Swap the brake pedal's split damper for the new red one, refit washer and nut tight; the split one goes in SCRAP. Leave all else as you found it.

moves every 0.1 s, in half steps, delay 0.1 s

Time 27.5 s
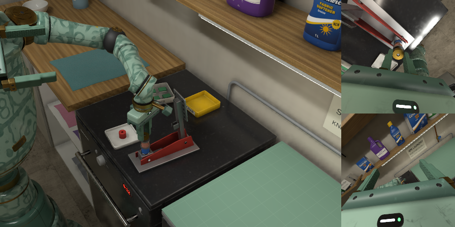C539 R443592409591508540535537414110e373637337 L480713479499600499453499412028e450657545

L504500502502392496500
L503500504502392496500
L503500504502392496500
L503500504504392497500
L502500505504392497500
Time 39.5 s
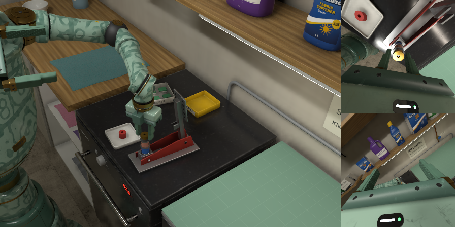C539 R443592409591508540535537414110e373637337 L481712479500600499584500445038e452651545

L500500500501608503500
L500500500499610502500
L500498500499608502500
L497500501500606500500
L498500499500608500500
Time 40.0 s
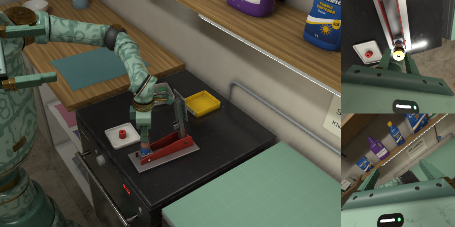C539 R443592409591508540535537414110e373637337 L481712479499600500496500400038e451654545

L500498500499608502500
L500498500499608502500
L499500502499608502500
L500500500499610502500
L498500499502606501500
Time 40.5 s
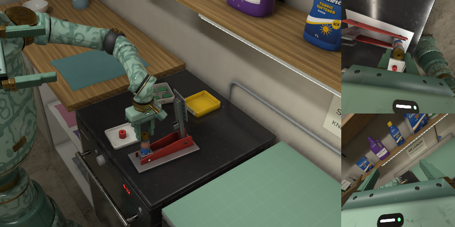C539 R443592409591508540535537414110e373637337 L481712479500600500413500452038e450658545

L498500499500584500500
L500498500499538502500
L499500502500510500500
hold
L500498500500500500462
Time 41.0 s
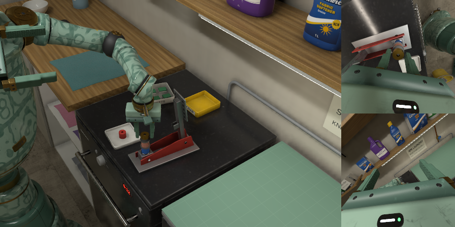C539 R443592409591508540535537414110e373637337 L481713479500600500400500498038e449661544

L500498500
hold
hold
L500498500500474500500
L500498500501430498500
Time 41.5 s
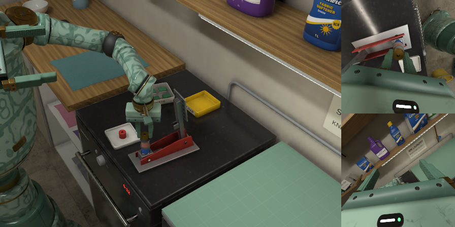C539 R443592409591508540535537414110e373637337 L481712479500600500400500496028e449661544

L500498500501402498500
L500498500499394497500
L500498500499392497500
L502498501502392496500
L502498501502392496500
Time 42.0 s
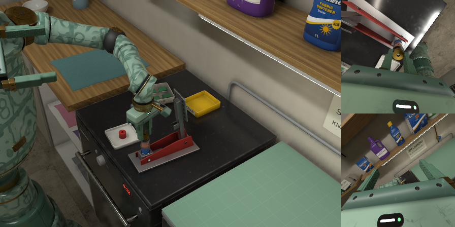C539 R443592409591508540535537414110e373637337 L480712479499600499444499417028e450657545

L501498503502392496500
L501498503502392496500
L503498504502392496500
L503498504502392496500
L503498504504392497500
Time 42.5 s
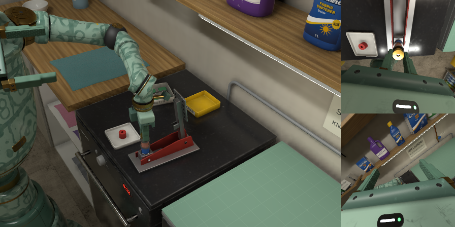C539 R443592409591508540535537414110e373637337 L480712479499600499542499409028e451653545

L502498505504392497500
L502498505502392496500
L502498505501392498500
L501498507501390498500
L501498507503392499500
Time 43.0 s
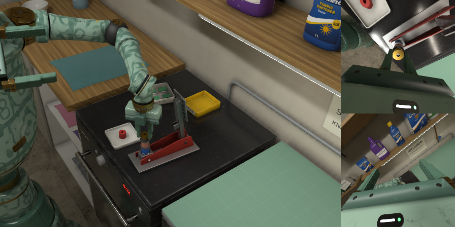C539 R443592408591508540535538414110e373637337 L481712478500600499599500489028e452650545

L499500506503392499500
L499498506502392496500
L499498506502392496500
L498500508503392499500
L498500508503392499500
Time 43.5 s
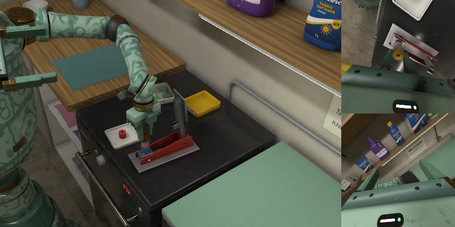C539 R443592408591508540535538414110e373637337 L481712478500600499560501580028e453646545

L496500507504392497500
L497500505503390499500
L497500505503394499500
L497500505503392499500
L497500505503394499500
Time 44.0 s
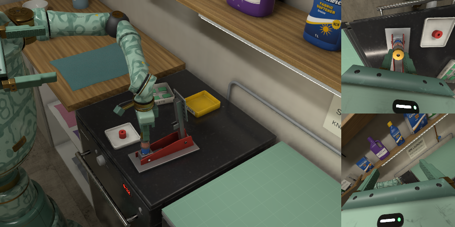C539 R443592409591508540535538414110e373637337 L481712479500600499463501593028e454642544

L497500505503392499500
L497500505503416499500
L497500505503460499500
L498500504503490499500
hold
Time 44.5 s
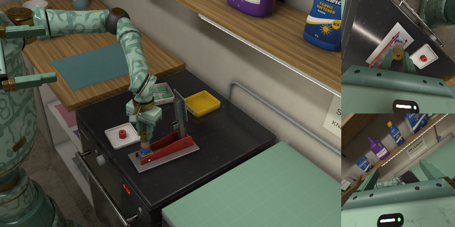C539 R443592409591508540535538414110e373637337 L481712479500600499412500548028e454638544

hold
L498500504503502499510
hold
hold
hold
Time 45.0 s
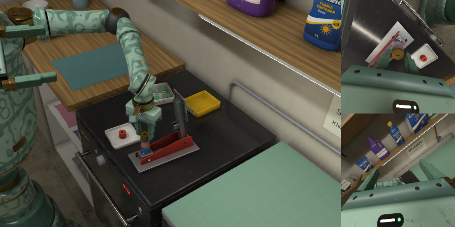C539 R443592409591508540535537414110e373637337 L481712479500600500412500548038e454638544

L500498500499524502500
L500498500499568502500
L499500502499600502500
L497500501499608502500
L498498499499608502500
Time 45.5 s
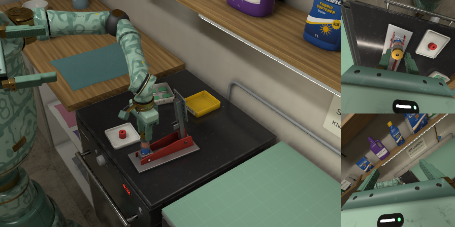C539 R443592409591508540535537414110e373637337 L481712479500600500450500587038e454640544

L498500499502608501500
L500500500502608501500
L500500500499608502500
L500500500499608502500
L500500500501608503500
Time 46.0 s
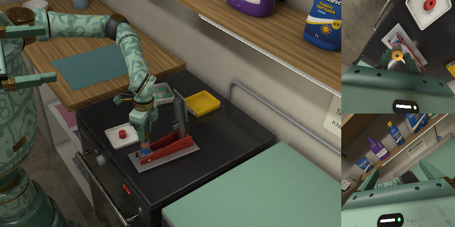C539 R443592409591508540535537414110e373637337 L481712479500600499549501587038e453644545

L498498499501606503500
L498498499500606500500
L497500501500610500500
L499500502499610502500
L500500500501608503500
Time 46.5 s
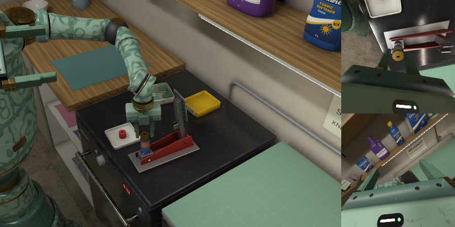C539 R443592409591508540535537414110e373637337 L480712479500600500600500503038e452649545

L500498500502606501500
L498498499499608502500
L498500499499608502500
L500500500499610502500
L500500500499610502500
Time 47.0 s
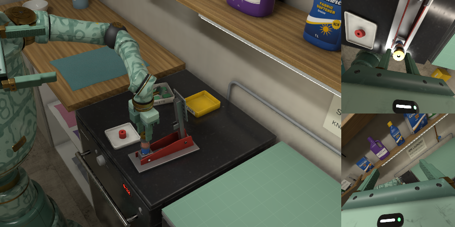C539 R443592409591508540535537414110e373637337 L480712479499600500555500416038e451653545

L500500500500608500500
L500498500500608500500
L497498501500608500500
L497500501499608502500
L500500500501608503500
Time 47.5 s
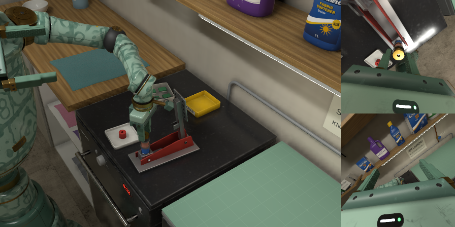C539 R443592409591508540535537414110e373637337 L480712479500600500456500410038e450657545

L500500500501606503500
L500498500499608502500
L500498500500608500500
L498498499500584500500
L498500499500540500500
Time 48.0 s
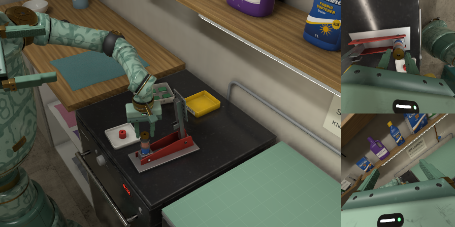C539 R443592409591508540535537414110e373637337 L481712479500600500401500488038e449660544

L500500500
hold
L499500502500498500462
hold
L500498500500500500500
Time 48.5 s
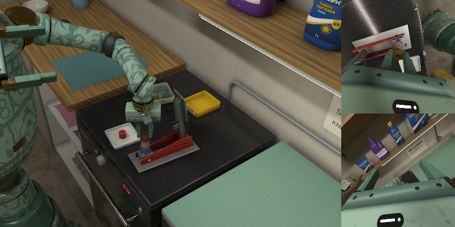C539 R443592409591508540535537414110e373637337 L481712479500600500400500498028e449661544

hold
L500498500500476500500
L500498500500434500500
L500498500501406498500
L500498500501398498500
L500498500499396497500
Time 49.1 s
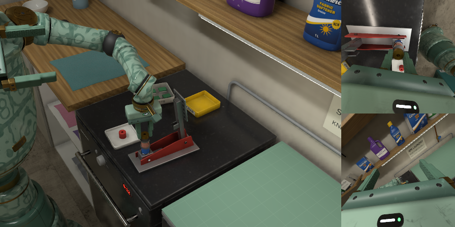C539 R443592409591508540535537414110e373637337 L480712479500600500410500457028e449659544

L502498501499396497500
L501498503502394496500
L501498503502394496500
L501498503502396496500
L501498503502396496500
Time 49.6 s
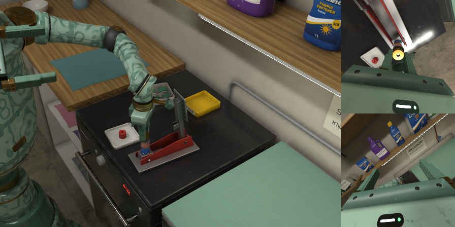C539 R443592409591508540535537414110e373637337 L480712479499600499497499400028e451655545

L503498504502396496500
L503498504503396499500
L502498505503396499500
L502498505504396497500
L502496505504396497500
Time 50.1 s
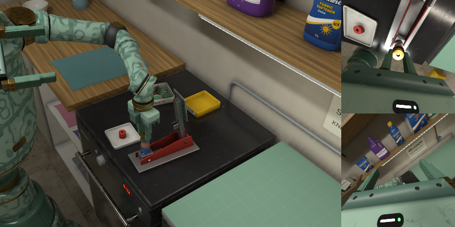C539 R443592408591508540535538414110e373637337 L480712479499600499576500434028e452652545

L502496505502394496500
L501494507501394498500
L499494506501396498500
L499498506503422499500
L500498504503462499500
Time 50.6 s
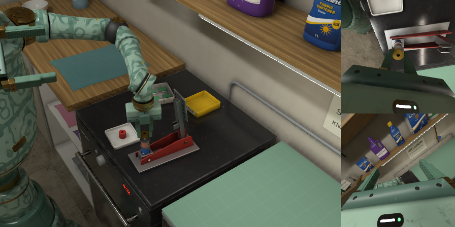C539 R443592408591508540535538414110e373637337 L481711479500600499596500528028e452648546

hold
hold
L499484506
L499470506
L499466506502506501500
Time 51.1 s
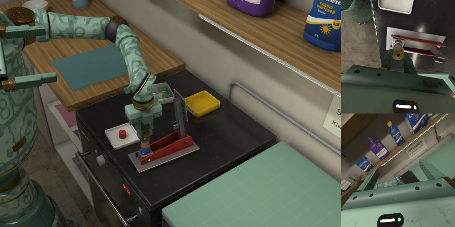C539 R443592408591508540535538414110e373637337 L481710479500600499590500544028e453646545

L496470507500512500500
L486476526500518500500
L473484554499524502500
L467494580501530503500
L468504594501534503500
